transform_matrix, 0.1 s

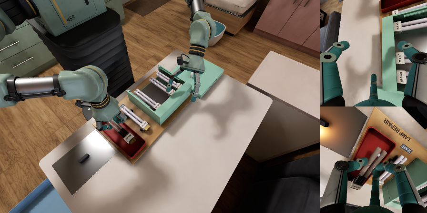R 500 -209 75, 2 0 -100, -3 100 0, 16, tips 0 -23 145, 4 11 140, -6 11 140. L 645 57 120, 27 -65 -71, -93 -38 0, 123, tips 0 70 147, 60 -35 147, -60 -35 147. Base. Camera 805 -278 610, -34 39 -86, 76 65 -1
right matrix: -0.999 -0.031 0.016 0.500 -0.031 1.000 0.000 -0.209 -0.016 0.000 -1.000 0.075; gripper: 0.016; thumb: 0.000 -0.023 0.145; index: 0.004 0.011 0.140; middle: -0.006 0.011 0.140
left matrix: 0.268 -0.926 0.267 0.645 -0.655 -0.379 -0.654 0.057 0.707 0.000 -0.708 0.120; gripper: 0.123; thumb: 0.000 0.070 0.147; index: 0.060 -0.035 0.147; middle: -0.060 -0.035 0.147
base: 0.000 0.000 0.000

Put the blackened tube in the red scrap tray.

right matrix: -0.999 -0.031 0.021 0.500 -0.031 1.000 0.006 -0.209 -0.021 0.005 -1.000 0.057; gripper: 0.030; thumb: 0.000 0.016 0.118; index: -0.022 -0.013 0.109; middle: 0.022 -0.013 0.109
left matrix: 0.268 -0.926 0.267 0.645 -0.655 -0.379 -0.654 0.057 0.706 0.000 -0.708 0.120; index: 0.061 -0.035 0.147; middle: -0.061 -0.035 0.147
